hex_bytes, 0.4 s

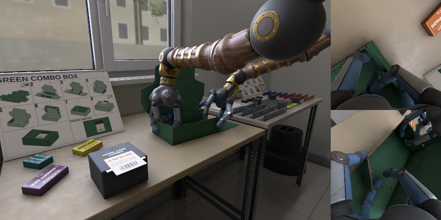R 185 262 803, -64 65 -41, -55 -1 83, 157, tips 0 -80 178, 1 0 173, 4 96 180, -31 4 176. L -16 267 683, -12 99 -8, -69 -14 -71, 0, tips 0 -34 117, 34 -6 179, 0 -22 179, -30 4 179. Base. Camera 1067, 0 26 97, 100 1 0

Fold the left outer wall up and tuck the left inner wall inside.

84A89E85A8F381074945C80080080080080080080A82D7E97C97A581085E8778137F58266F2FFF80082C8228008008008008008007F97EB80A800800800
